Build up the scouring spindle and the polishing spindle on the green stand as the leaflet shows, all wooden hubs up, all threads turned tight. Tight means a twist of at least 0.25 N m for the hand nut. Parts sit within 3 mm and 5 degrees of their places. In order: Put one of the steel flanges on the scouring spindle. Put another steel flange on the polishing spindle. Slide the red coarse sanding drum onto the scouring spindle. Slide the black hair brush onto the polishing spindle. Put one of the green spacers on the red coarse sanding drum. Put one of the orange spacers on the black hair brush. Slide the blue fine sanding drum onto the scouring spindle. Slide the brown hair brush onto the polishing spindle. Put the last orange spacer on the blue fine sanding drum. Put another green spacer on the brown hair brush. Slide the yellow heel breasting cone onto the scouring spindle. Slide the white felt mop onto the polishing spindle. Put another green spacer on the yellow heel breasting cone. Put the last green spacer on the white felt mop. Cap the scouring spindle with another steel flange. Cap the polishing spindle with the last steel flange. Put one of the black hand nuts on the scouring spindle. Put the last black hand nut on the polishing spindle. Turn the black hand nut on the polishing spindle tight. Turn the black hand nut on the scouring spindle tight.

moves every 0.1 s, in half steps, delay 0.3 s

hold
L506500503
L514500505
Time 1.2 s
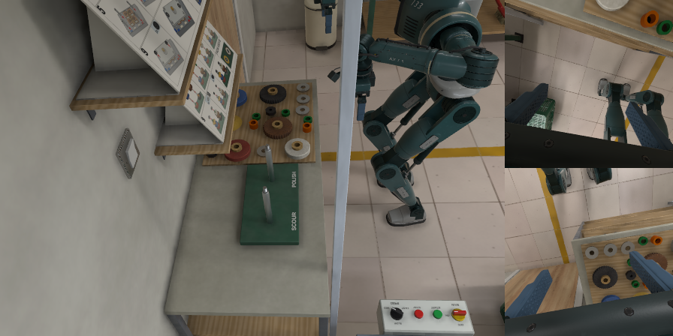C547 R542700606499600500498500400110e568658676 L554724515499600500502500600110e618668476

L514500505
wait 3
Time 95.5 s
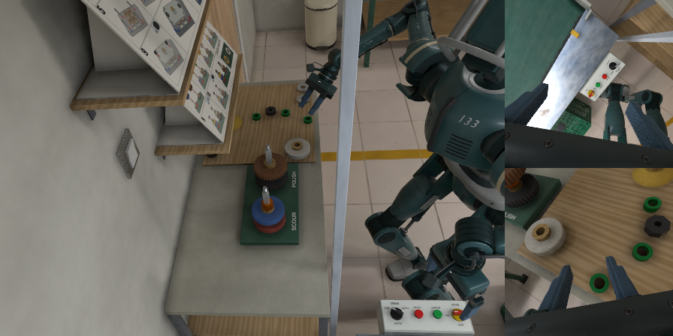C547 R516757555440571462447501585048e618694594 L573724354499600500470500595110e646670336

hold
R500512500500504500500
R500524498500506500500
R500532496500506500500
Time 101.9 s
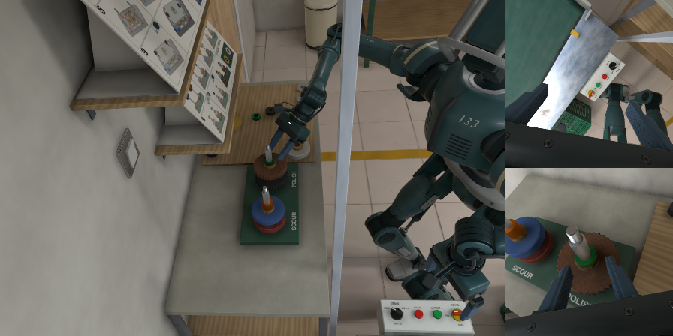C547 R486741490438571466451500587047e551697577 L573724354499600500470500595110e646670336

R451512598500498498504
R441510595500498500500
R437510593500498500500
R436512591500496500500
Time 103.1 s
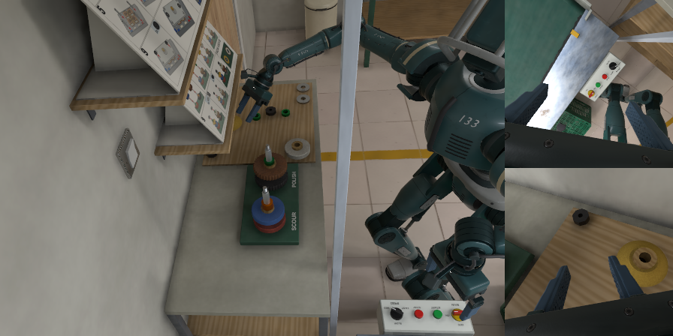C547 R455749548441571461445500584054e561697584 L573724354499600500470500595110e646670336

R471534530502500502500
R487528515
hold
R500502500
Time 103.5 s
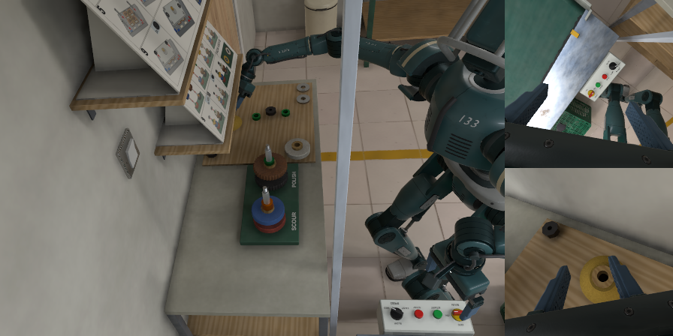C547 R442751562442571460444501583054e548701573 L573724354499600500470500595110e646670336

hold
hold
hold
R500522500
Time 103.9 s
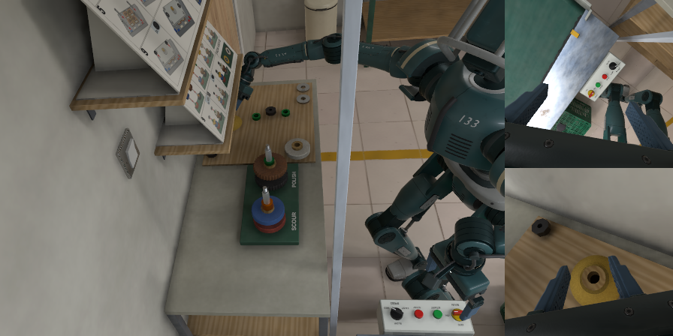C547 R440755564441571461444500583054e545703570 L573724354499600500470500595110e646670336

R500544502
R500546502
R500532502
R500516500
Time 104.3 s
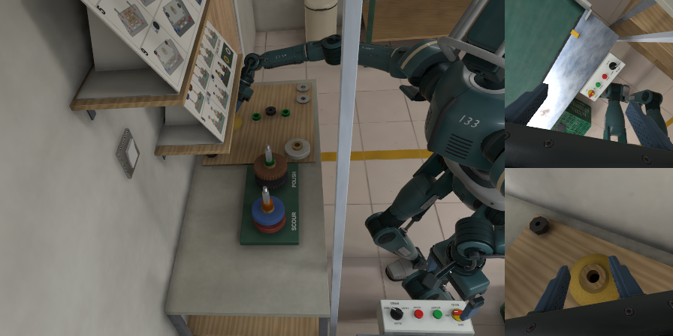C547 R440758564441571461444500583054e545704570 L573724354499600500470500595110e646670336

R500506500
hold
R500500500500500500460
R500500500500500500460
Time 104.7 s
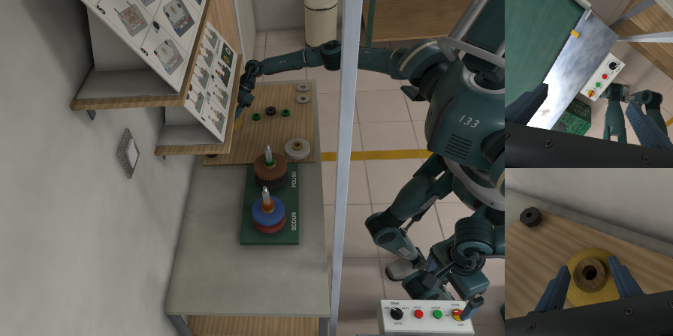C547 R440764564441571461445500583054e544708568 L573724354499600500470500595110e646670336

R500500500500500500460
R500500500500500500460
R500500500500500500490
R500500500500500500490
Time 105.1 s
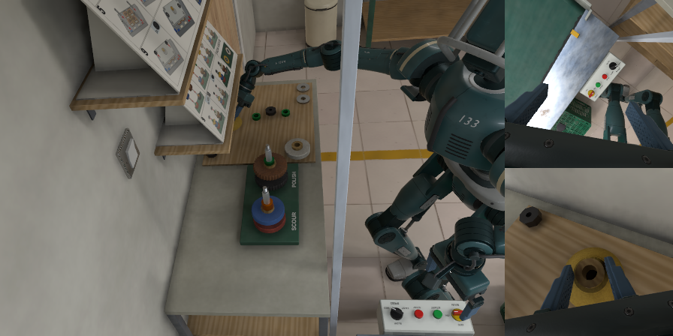C547 R440764564441571461445500583040e544708568 L573724354499600500470500595110e646670336

R500500500500500500490
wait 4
R509482495
R519464490
R538458479
R556466463
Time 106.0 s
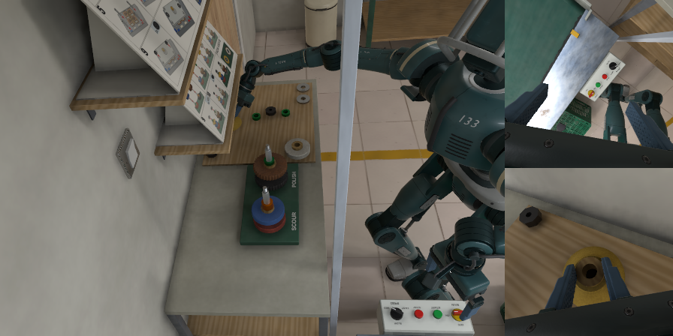C547 R440764564441571461445500583036e544708568 L573724354499600500470500595110e646670336

R567472450498498498500
R572472434498496498500
R565466422
R556458415500496500500
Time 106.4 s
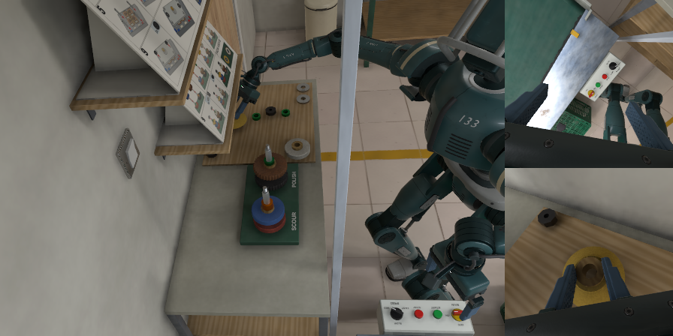C547 R448757559441571462445499583036e554702579 L573724354499600500470500595110e646670336

R544450412500494500500
R532444411498494500500
R522440412498494498500
R516438413500494498500
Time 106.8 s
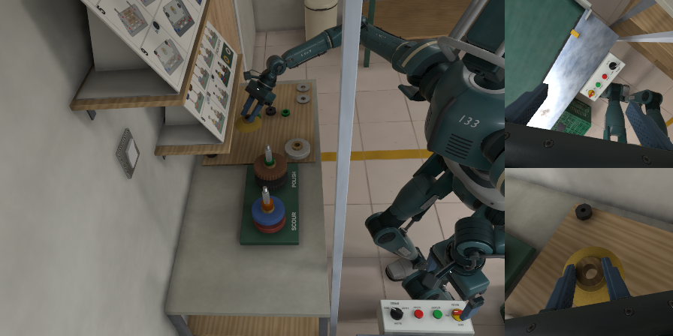C547 R462749544442571460443499582036e565697586 L573724354499600500470500595110e646670336

R512434411500494500500e471486483 Le500500500
R508434410500494500500
R506434412500492500500
R504436412498492500500
